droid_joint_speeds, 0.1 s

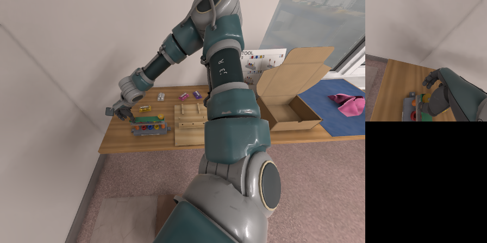R joints -46 135 22 113 65 -27 68, 541 -236 119, 0 0 -100, 98 18 0, 40, tips 11 17 124, 23 72 125, 6 71 125, -10 40 66, -22 39 60. Torso joints 628. Base. Head -54 50. Camera 86 -88 570, 39 -50 -77, -80 -59 -2

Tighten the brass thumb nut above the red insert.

[0.30, -0.31, -0.32, 0.15, 0.01, 0.06, -0.28, 0.66, 0.000, 0.000, 0.000, 0.000, 0.000, 0.000, 0.000, 0.000, 0.000, 0.000, 0.000, 0.000, 0.000, 0.000, 0.000, 0.000, -0.011, 0.016, 0.04, 0.00, 0.00]
